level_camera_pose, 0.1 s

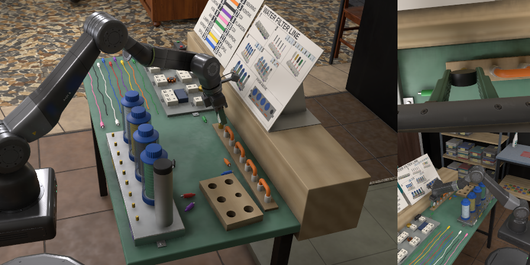R 103 903 1439, 28 96 9, 30 0 -95, 38. Base. Camera 957, 1 56 83, 100 -2 0
R526726610528596509530500405038 B500500500

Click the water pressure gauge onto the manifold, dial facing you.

R526724610528596509530500405028
